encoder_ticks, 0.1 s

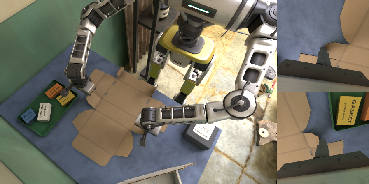R joints 38 46 -47 86 54 -90 28, 457 -324 50, 0 -5 -100, -1 -100 5, 0. L joints 71 9 -105 68 77 -69 64, 461 30 15, 0 4 -100, 0 -100 -4, 0. Torso joints 465. Base. Camera 648 59 802, -39 -19 -90, -50 87 3
2480,2574,1517,3027,2665,1026,2362,0,2856,2152,857,2825,2924,1259,2778,0,465,0,0,2048

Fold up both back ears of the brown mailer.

2497,2547,1514,3055,2667,992,2399,0,2849,2147,856,2816,2925,1264,2775,0,465,0,0,2048
